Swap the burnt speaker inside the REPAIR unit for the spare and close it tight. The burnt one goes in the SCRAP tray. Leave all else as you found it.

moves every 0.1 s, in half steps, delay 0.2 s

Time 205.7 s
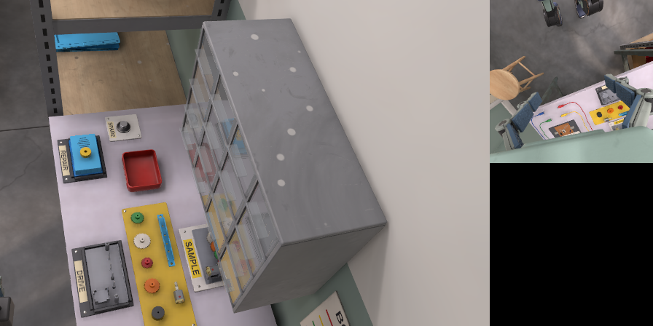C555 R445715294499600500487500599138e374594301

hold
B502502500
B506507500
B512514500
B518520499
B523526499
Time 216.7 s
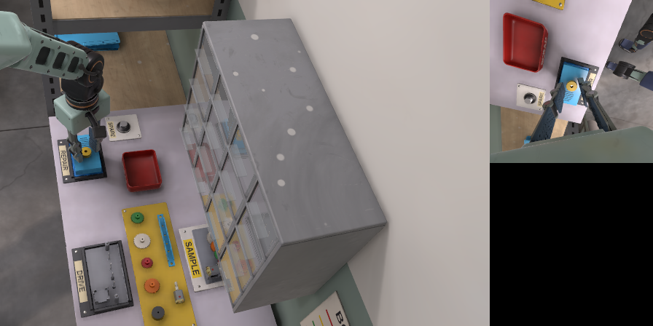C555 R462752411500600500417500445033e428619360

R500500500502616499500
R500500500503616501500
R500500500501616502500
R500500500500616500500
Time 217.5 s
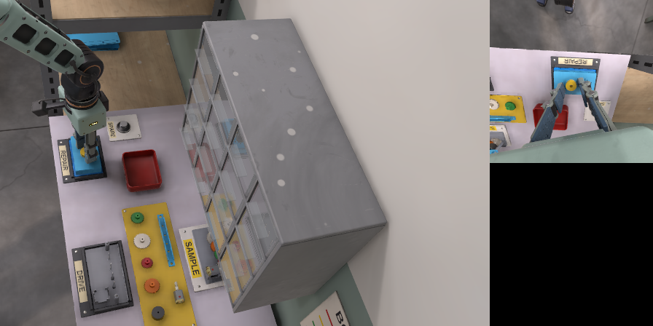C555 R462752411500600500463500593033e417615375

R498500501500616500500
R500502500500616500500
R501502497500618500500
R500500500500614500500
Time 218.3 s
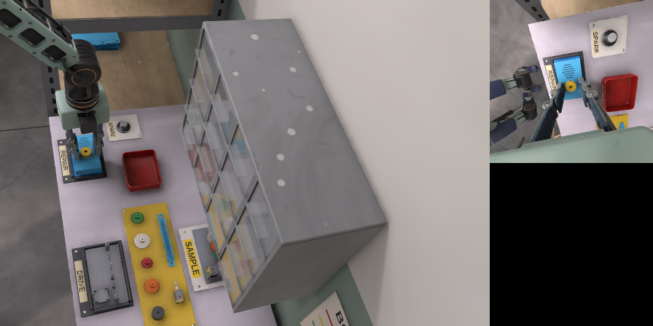C555 R462752411500600500596500526033e407616388

R499502498500614500500
R500500500500616500500
R500500500500608500466
R501500502500568500500
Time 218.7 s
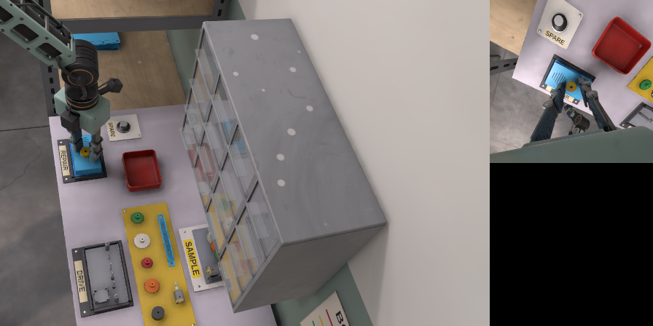C555 R462752411500600500574500433033e400620398

hold
hold
hold
hold
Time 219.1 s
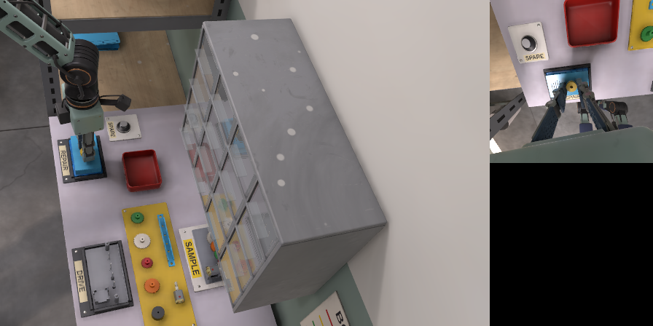C555 R462752411500600500541500409024e398621401

R500500500500450500500
R500500500500400500500
R501500497500384500500
R501500497500384500500
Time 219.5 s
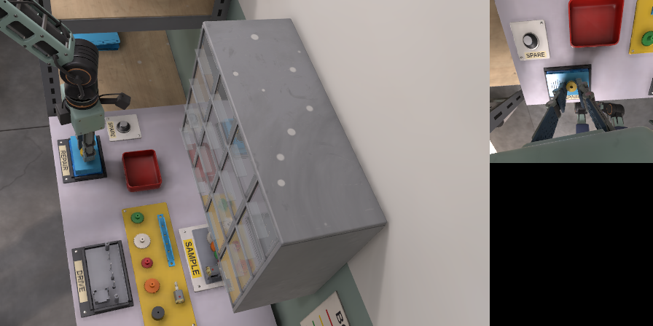C555 R462752411500600500563500423023e401619398

R502500499500384500500
R502500499500384500500
R502500499499384498500
R502500499499384498500
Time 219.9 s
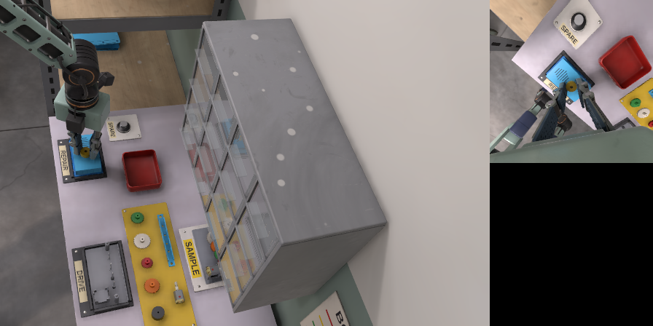C555 R462752411500600500600500501023e406617390

R502500499500382500500
R502500499502382499500
R503500501502384499500
R504500500500384500500
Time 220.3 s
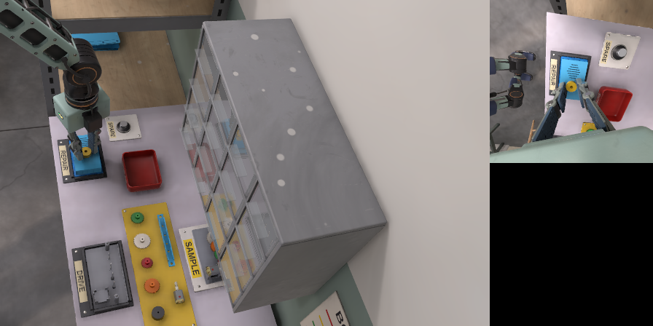C555 R461752411500600499562501579023e411615383

R504500500500384500500
R503500501502384499500
R503500501501384497500
R504500503501384497500
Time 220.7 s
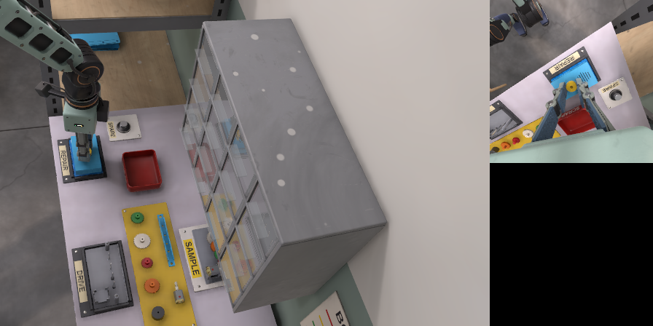C555 R461752411499600500478500597023e417615375

R504500503499384498500e529508459
R504500503499384498500
R504500503500384500500
R504500503500384500500
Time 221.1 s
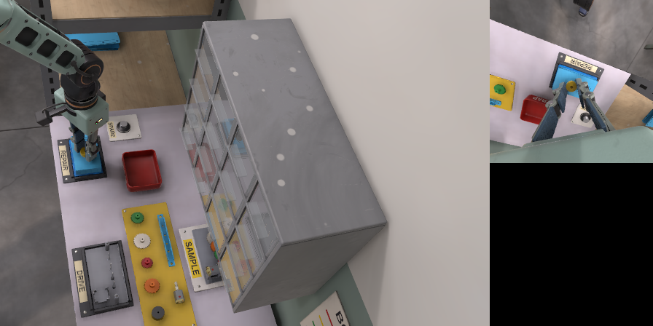C555 R461752411500600499410500543023e423616367

R501502502502384499500
R501502502501384497500
R501502502499384498500
R501500502500384500500
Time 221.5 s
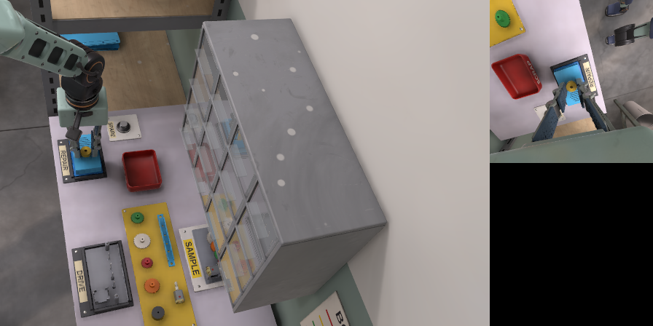C555 R461752411500600500410500457023e428619359

R501500502500384500500
R500500500500384500500
R500500500500384500500
R500500500500384500500
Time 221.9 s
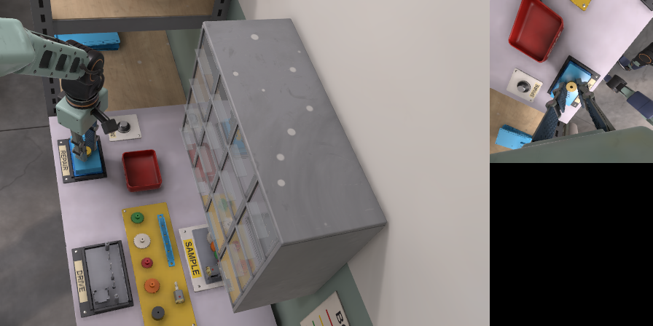C555 R462752411500600499476499403023e433623352

R500502500500384500500
R500500500500390500510
R501500497500434500500
R499502498500478500500
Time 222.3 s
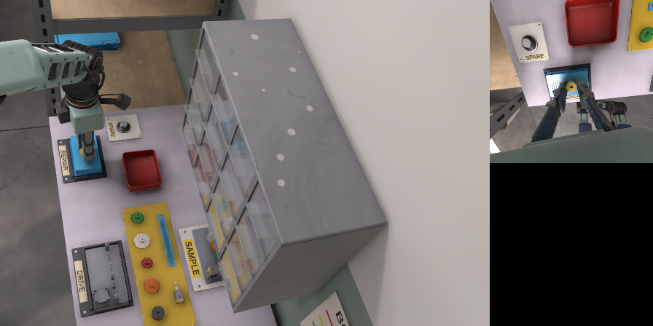C555 R462752411500600499561500420023e438629345

hold
hold
hold
R500500500502550499500
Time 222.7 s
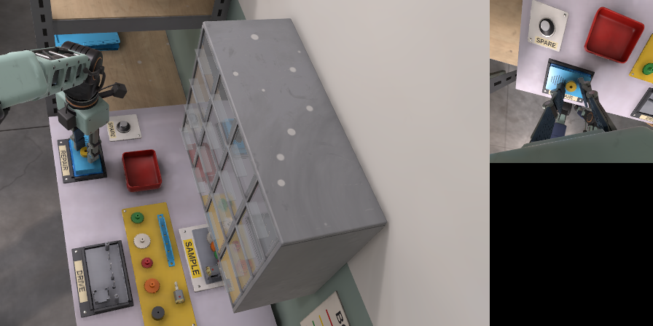C555 R462752411500600500575500434033e438630344

R500500500502600499500
R498498501501614502500
R501498502501614502500
R500500500500618500500
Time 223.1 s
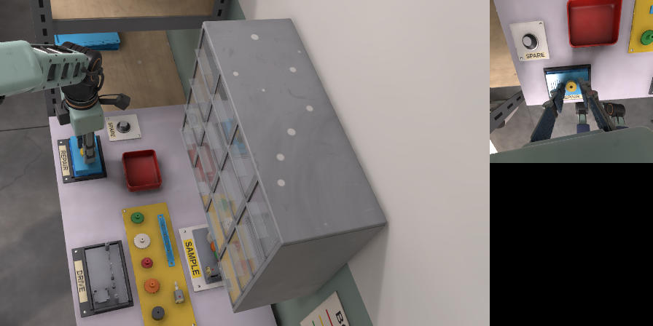C555 R461752411500600500525500403033e435625349

R500500500500616500500
R500500500501616502500
R500500500501616502500
R500500500500616500500
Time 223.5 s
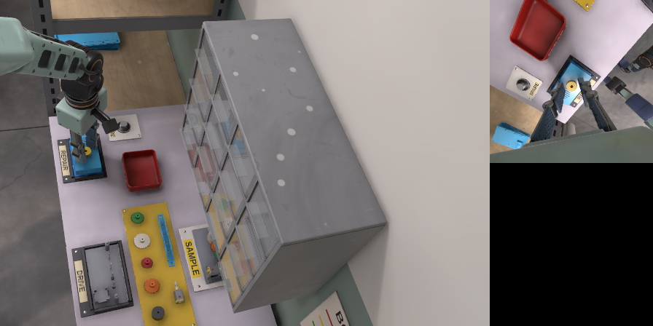C555 R462752411500600500440500420033e430620356

R500498500500616500500
R500500500500616500500
R500500500500616500500
R500500500500616500500
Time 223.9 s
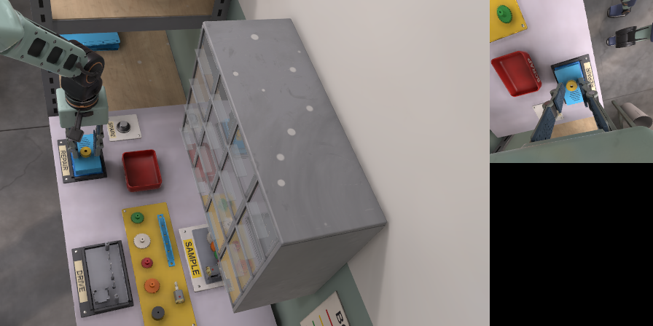C555 R462752411500600500401500485033e426618362

R500500500500616500500
R500500500501616502500
R500500500501616502500
R500500500500616500500
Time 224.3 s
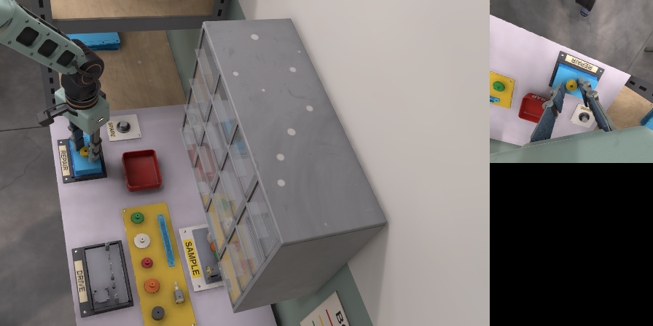C555 R462752411500600500435500576033e419615372

R500500500500616500500
R500500500500616500500e478498529
R500500500500616500500
R500500500500616500500
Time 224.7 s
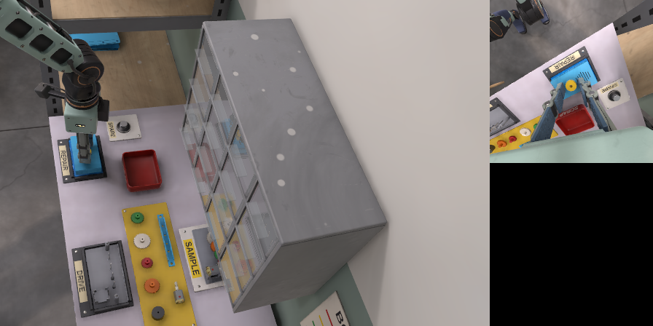C555 R462752411500600500518500598033e414615379

R498500501500616500500
R500500500500616500500
R499502498500616500500
R500500500500616500500
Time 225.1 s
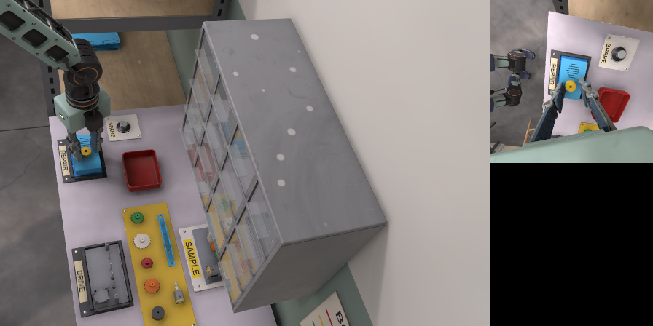C555 R462752411500600500588500548033e409615386

R500500500500616500500
R500500500500616500500
R500502500500616500500
R500500500500616500500
